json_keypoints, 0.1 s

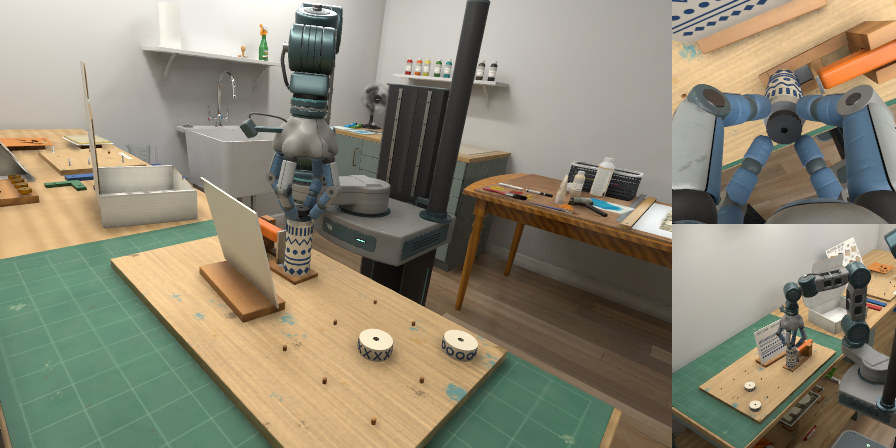R 430 141 156, 0 0 -100, -96 -30 0, 38, tips 0 -29 157, 28 0 157, 0 28 157, -29 0 157. Base. Camera 889 626 374, -71 -61 -34, -68 73 10
{"arm": {"points": [429.9, 140.9, 276.3, 457.5, 149.2, 156.2, 402.0, 132.0, 156.3], "thumb": [0.0, -28.9, 157.3], "index": [28.0, 0.0, 157.2], "middle": [0.0, 28.2, 156.7], "ring": [-28.9, 0.0, 157.0]}, "base": [0.0, 0.0, 0.000]}

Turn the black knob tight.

{"arm": {"points": [430.0, 140.7, 276.3, 457.1, 148.4, 156.3, 402.6, 132.5, 156.4], "thumb": [0.0, -26.3, 157.3], "index": [26.1, 0.0, 157.2], "middle": [0.0, 26.6, 156.7], "ring": [-26.8, 0.0, 156.9]}}
